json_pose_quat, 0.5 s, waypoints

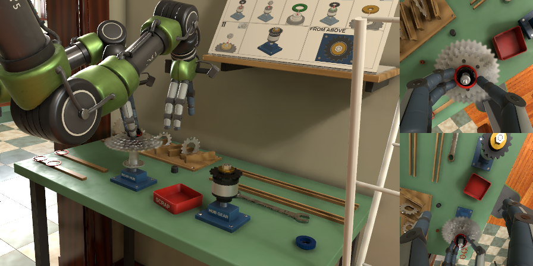R 584 12 200, 0 0 -100, -79 -61 0, 126, tips 0 -75 146, 12 74 147, -12 74 147. L 517 142 143, 21 -5 -98, -41 -91 -4, 36, tips 0 27 145, 12 -28 146, -12 -25 146. Base. Camera 50 -757 435, 58 76 -28, 80 -60 5
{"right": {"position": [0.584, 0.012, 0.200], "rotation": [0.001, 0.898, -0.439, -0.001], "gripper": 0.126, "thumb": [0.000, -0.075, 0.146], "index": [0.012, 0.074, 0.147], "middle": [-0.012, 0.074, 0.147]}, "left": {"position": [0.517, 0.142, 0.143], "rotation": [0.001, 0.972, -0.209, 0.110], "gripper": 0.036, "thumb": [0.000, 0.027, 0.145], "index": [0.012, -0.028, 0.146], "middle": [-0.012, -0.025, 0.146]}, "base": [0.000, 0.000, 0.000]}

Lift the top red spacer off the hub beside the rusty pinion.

{"left": {"position": [0.517, 0.143, 0.162], "rotation": [0.027, 0.964, -0.209, 0.160], "gripper": 0.033, "thumb": [0.000, 0.026, 0.145], "index": [0.012, -0.024, 0.146], "middle": [-0.012, -0.025, 0.147]}}
